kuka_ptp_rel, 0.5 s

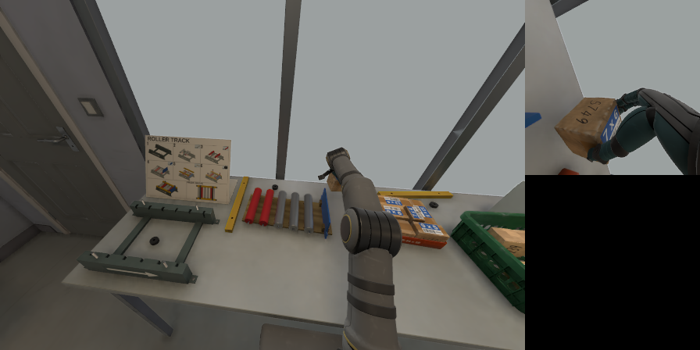R joints 4 43 3 56 -30 38 -3, 697 -93 960, 9 -48 -87, 99 12 4, 67, tips 13 0 105, 18 80 106, 4 80 105. Torso joints 456. Base. Camera 27 169 1443, 80 10 -60, 12 -99 0

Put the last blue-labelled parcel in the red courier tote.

PTP_REL {A1 7.48, A2 -15.84, A3 -1.57, A4 18.40, A5 2.49, A6 -2.52, A7 -0.94}
GRIP(52.6)
